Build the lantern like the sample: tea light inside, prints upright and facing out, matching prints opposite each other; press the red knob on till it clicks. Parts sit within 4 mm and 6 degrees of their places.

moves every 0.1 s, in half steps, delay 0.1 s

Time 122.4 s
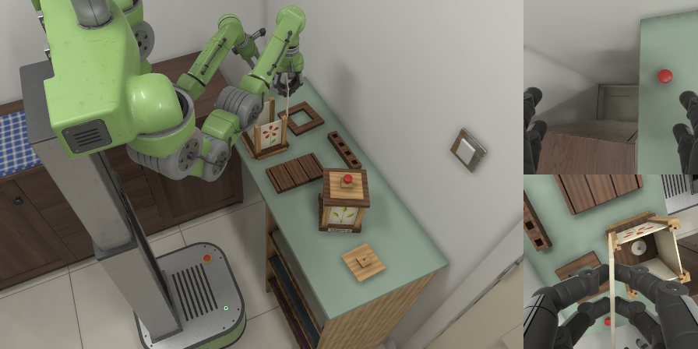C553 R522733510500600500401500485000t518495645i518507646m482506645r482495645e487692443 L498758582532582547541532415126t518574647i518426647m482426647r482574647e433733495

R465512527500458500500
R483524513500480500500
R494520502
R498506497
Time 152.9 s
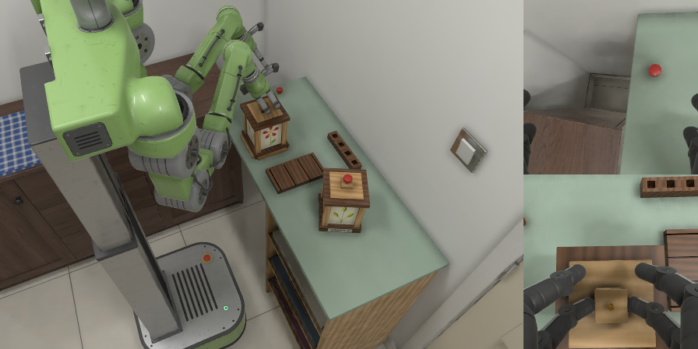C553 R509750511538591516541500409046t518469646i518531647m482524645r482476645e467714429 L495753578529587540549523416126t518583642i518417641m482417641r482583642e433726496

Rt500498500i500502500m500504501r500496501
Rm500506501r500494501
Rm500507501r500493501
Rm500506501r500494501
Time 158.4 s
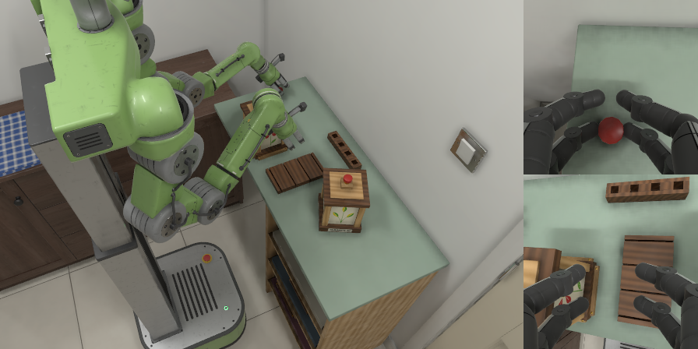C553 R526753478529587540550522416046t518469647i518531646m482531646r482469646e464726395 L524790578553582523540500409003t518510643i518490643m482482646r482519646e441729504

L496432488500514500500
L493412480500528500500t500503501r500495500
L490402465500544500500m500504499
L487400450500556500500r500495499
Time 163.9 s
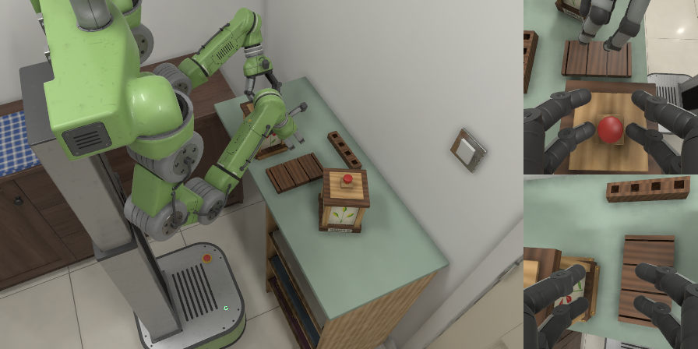C553 R526753478528587540550523416046t518469647i518531646m482531646r482469646e464726395 L507744507524581447409500459038t518527647i518473647m482476645r482524645e435711491

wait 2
L500498500
hold
L499500498
hold
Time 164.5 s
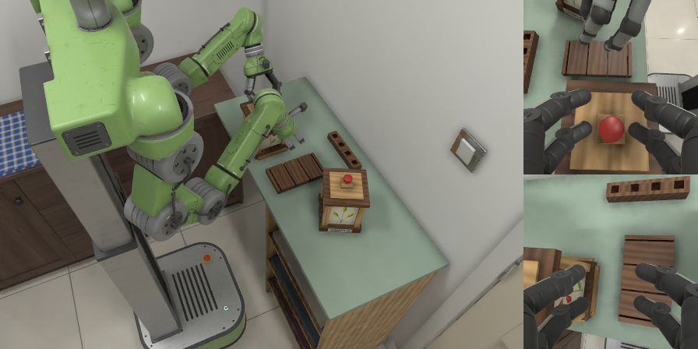C553 R526753478528587540550523416046t518469647i518531646m482531646r482469646e464726395 L507744507524581447409500459038t518527647i518473647m482473646r482527646e435711491

L498498497
L498488497
L499480498
L499476498
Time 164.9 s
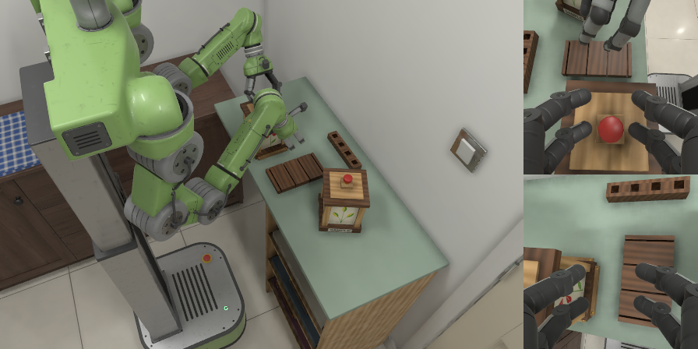C553 R526753478528587540550523416046t518469647i518531646m482531646r482469646e464726395 L507744507524581447409500459038t518527647i518473647m482473646r482527646e435711491

L499478498
L498486497
hold
hold
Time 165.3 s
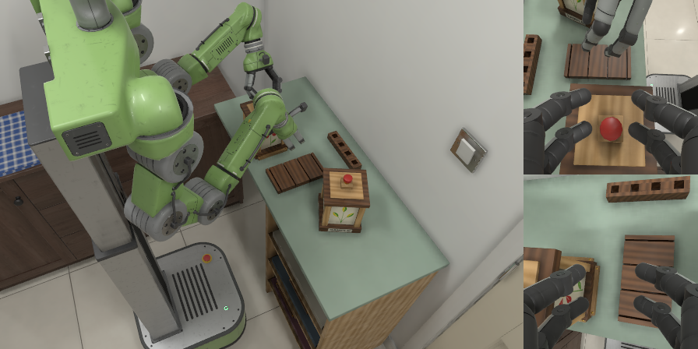C553 R526753478528587540550523416046t518469647i518531646m482531646r482469646e464726395 L507740507524582447409500459038t518527647i518473647m482473646r482527646e435708491

hold
Lt500495500i500505500m500505500r500495500
hold
Lt500495500i500505500r500495500
Lt500495500i500505500m500505500r500495500
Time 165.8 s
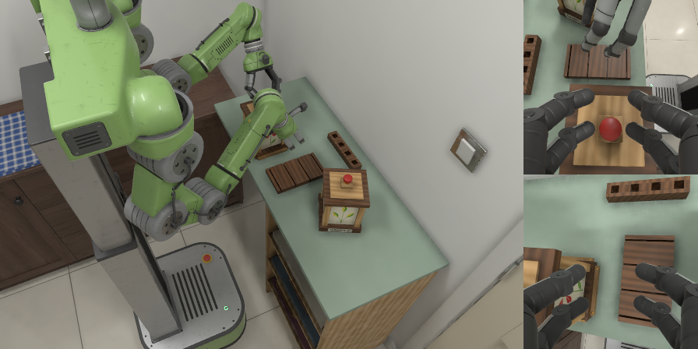C553 R526753478528587540550523416046t518469647i518531646m482531646r482469646e464726395 L507740507524581447409500459029t518523647i518477647m482477646r482523646e435708491

Lt500495500i500505500m500504500r500495500
Lt500495500i500505500m500505500r500495500
Lt500495500i500505500m500505500r500495500
Lt500495500i500505500m500504500r500495500
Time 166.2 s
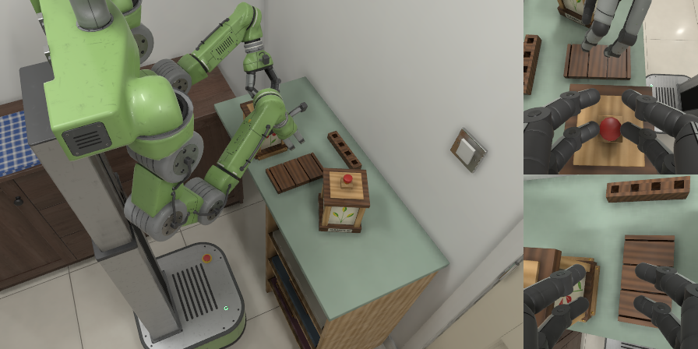C553 R526753478528587540550523416046t518469647i518531646m482531646r482469646e464726395 L507740507524581447409500459018t518517647i518482647m482482646r482517647e435708491

Lt500495500i500505500m500505500r500495500
Lt500495500i500506500m500505500r500495500
Lt500495500i500506500m500505500r500495500
Lt500495500i500506500m500505500r500495500
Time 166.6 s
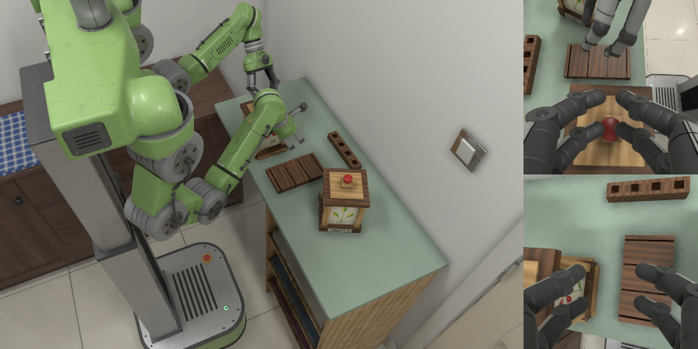C553 R526753478528587540550523416046t518469647i518531646m482531646r482469646e464726395 L507740507524581447409500459006t518511647i518488647m482487646r482512647e435708491

Lt500495500i500506500m500505500r500495500
Lt500496500i500505500m500505500r500495500
L499502498t500497500m500505500r500496500
L499508498t500495498i500509496m500507497r500493497
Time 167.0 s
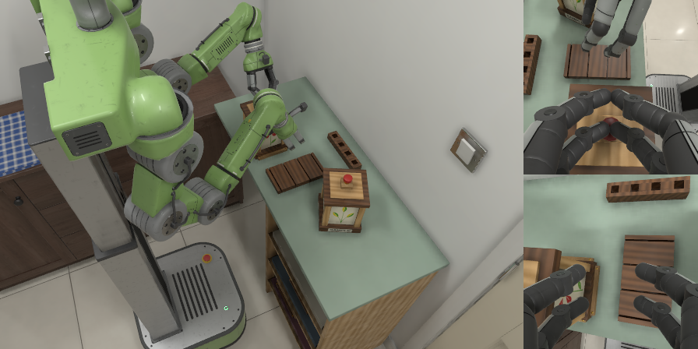C553 R526753478528587540550523416046t518469647i518531646m482531646r482469646e464726395 L507740507524581447409500459000t518506647i518493648m482492647r482507647e435708491

L499514498i500508496m500506497r500494497
L498520497t500495498
L499526498r500494498
L497530500m500506498
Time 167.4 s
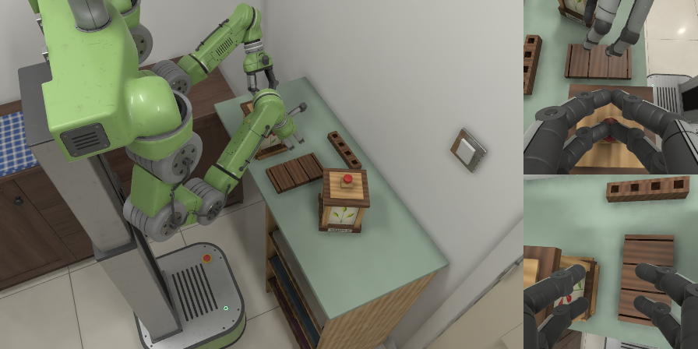C553 R525753478529587541550523416046t518469647i518531646m482531646r482469646e464726395 L507740507524582447409501459000t518506647i518494647m482493646r482506646e436708491

L497530500i500507497
L497532500t500496498
hold
Li500506497
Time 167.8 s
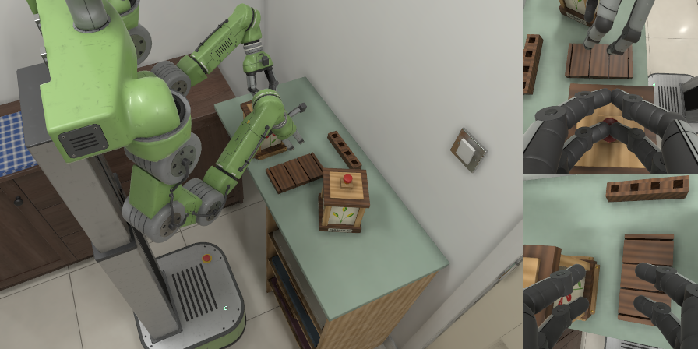C553 R525753477529587541550523416046t518469647i518531646m482531646r482469646e464726395 L507740507525582448409502459000t518506647i518494647m482492646r482507645e436709491

hold
L499526498t500499499i500503498m500504499r500496500
L499518498t500509500i500493500m500494501r500506501
L499510498t500519500i500482500m500484501r500517501
L500500500t500521500i500479500m500481501r500520501
L497494500m500482501r500523503
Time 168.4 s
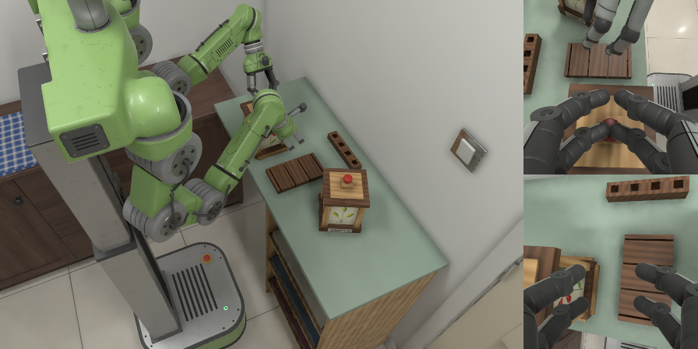C553 R526753478529587541550523416046t518469647i518531646m482531646r482469646e464726396 L507741507524582448409501459010t518514647i518488647m482489646r482508644e436709491

Lt500506500m500491500r500513501
L495496496i500497500m500497500r500504501
hold
Lt500499500r500498500
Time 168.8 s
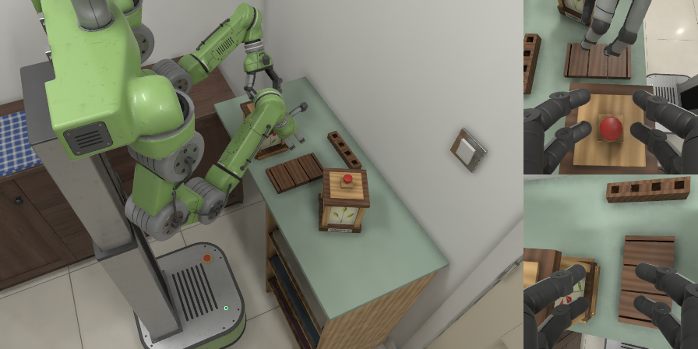C553 R526753478528587540550523416046t518469647i518531646m482531646r482469646e464726395 L507740507524582447409500459040t518528647i518472647m482473647r482529647e435708491

Li500501500
hold
hold
hold
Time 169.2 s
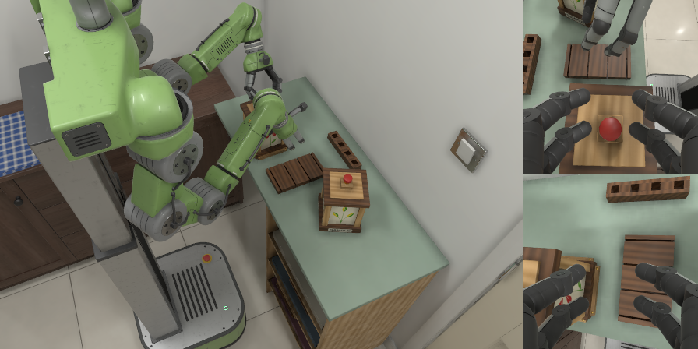C553 R526753478528587540550523416046t518469647i518531646m482531646r482469646e464726396 L507740507524581447409500459038t518527647i518473647m482473647r482527647e435708491

hold
L498504497
L498512497e500516500
Re500500500 L499520498
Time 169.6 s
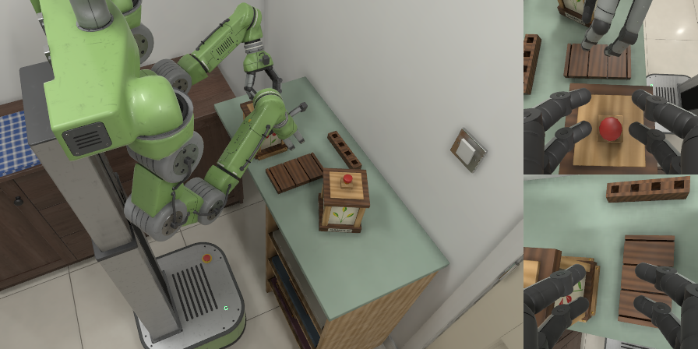C553 R526753478529587540550523416046t518469647i518531646m482531646r482469646e464726395 L507740507524581447409500459038t518527647i518473647m482473647r482527647e435708491

L499522498
L499516498
hold
hold
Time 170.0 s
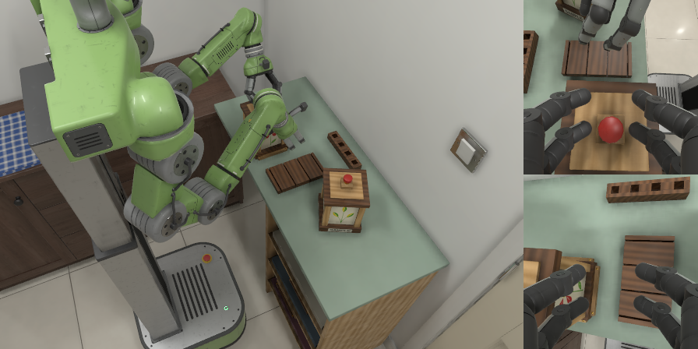C553 R526753478528587540550523416046t518469647i518531646m482531646r482469646e464726395 L507745507524581447409500459038t518527647i518473647m482473647r482527647e435711491

hold
Lt500494500i500505500m500505500r500495500
hold
Lt500494500i500505500m500505500r500495500
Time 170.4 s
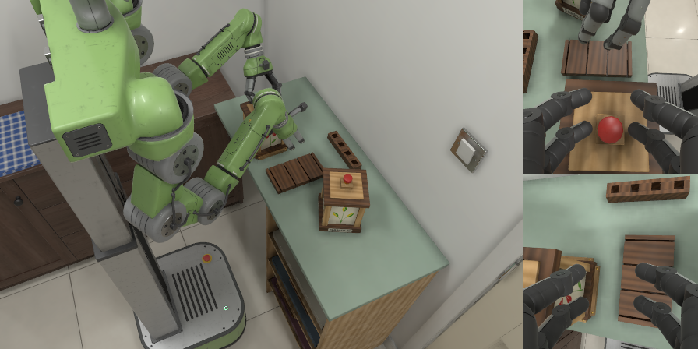C553 R526753478528587540550523416046t518469647i518531646m482531646r482469646e464726395 L507745507524581447409500459033t518524647i518475647m482475647r482525647e435712491

Lt500494500i500505500m500505500r500494500
Li500505500m500505500r500495500
Lt500495498i500507498m500507498r500493498
Lt500489495i500517493m500517493r500483493
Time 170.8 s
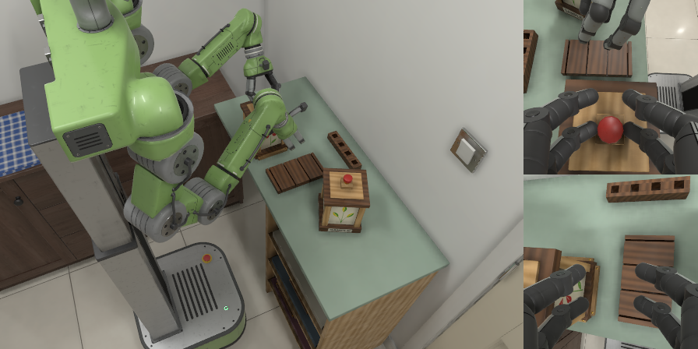C553 R526753478528587540550523416046t518469647i518531646m482531646r482469646e464726395 L507745507524581447409500459020t518518647i518481647m482480647r482520647e435712491

Lt500501500i500501500m500503499r500497499
Lt500503502m500503500r500497500
L499494498
L499492498t500502501m500504500r500496500
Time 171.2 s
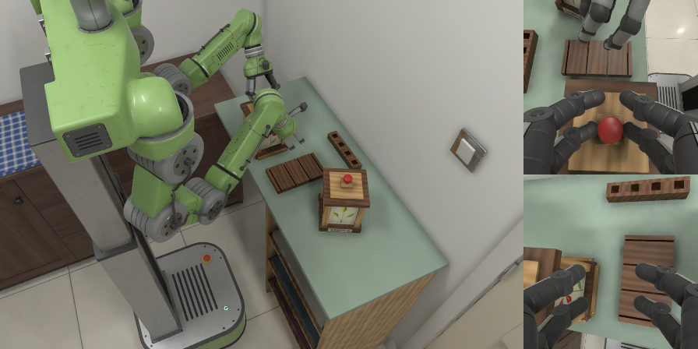C553 R526753478528587540550523416046t518469647i518531646m482531646r482469646e464726395 L507745507524581447409500459015t518516646i518485646m482480647r482520647e435712491

L499490498r500495499
L499492498m500505499
Lm500506499r500495499
Lr500494499
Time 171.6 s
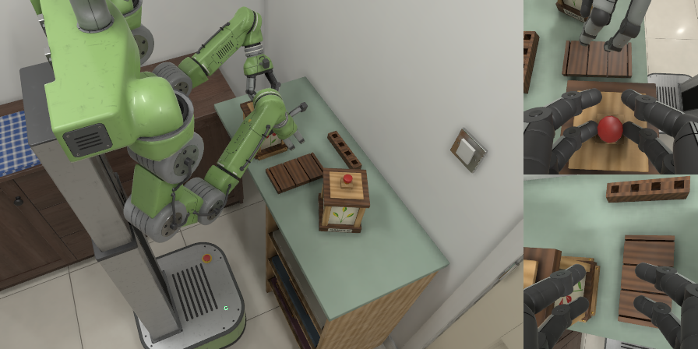C553 R526753478528587540550523416046t518469647i518531646m482531646r482469646e464726395 L507743507524581447409500459018t518517647i518483646m482480648r482519647e435711491

L498498497m500507498r500494498
Lr500493498
Lr500493497
Lm500507497
L499500498m500508497r500492497
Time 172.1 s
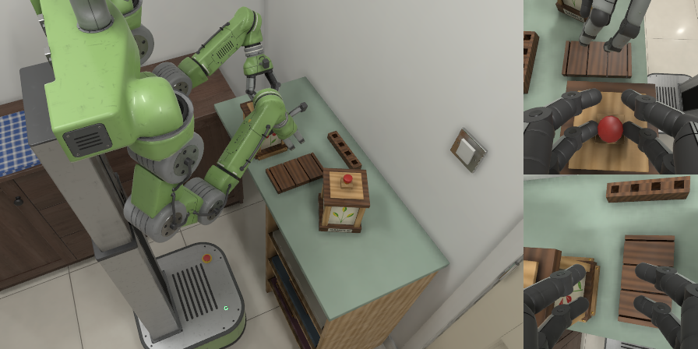C553 R526753478528587540550523416046t518469647i518531646m482531646r482469646e464726395 L507743507524581447409500459018t518517647i518483646m482481648r482519647e435711491

L499504498
L499506498
L499506498m500509497r500491497
L499504498
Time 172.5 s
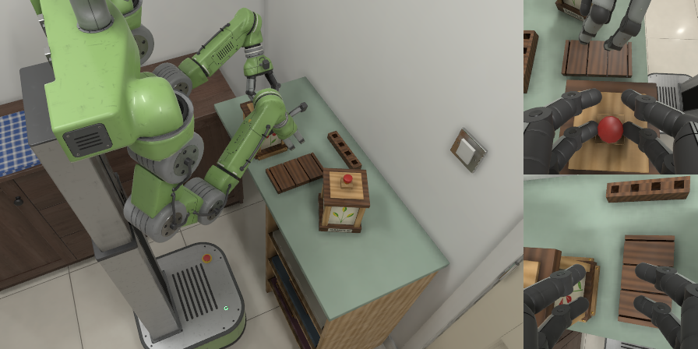C553 R526753478528587540550523416046t518469647i518531646m482531646r482469646e464726395 L507745507524581447409500459018t518517647i518483646m482481647r482519647e435711491

hold
Lm500509497r500490497
Lm500510497
Lm500510496
Lt500506500i500494500m500504497r500495497
Lt500511500i500489500m500498497r500502497
Lm500496498r500504497
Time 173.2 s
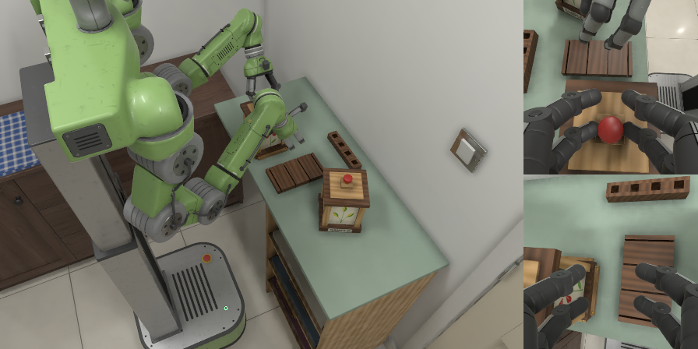C553 R526753478528587540550523416046t518469647i518531646m482531646r482469646e464726395 L507745507524582447409500459020t518518647i518482646m482481647r482519647e435712491

Li500493500m500495498r500505498
Lm500494500r500505500
L498498497m500495502r500505502
Lm500496502r500504502
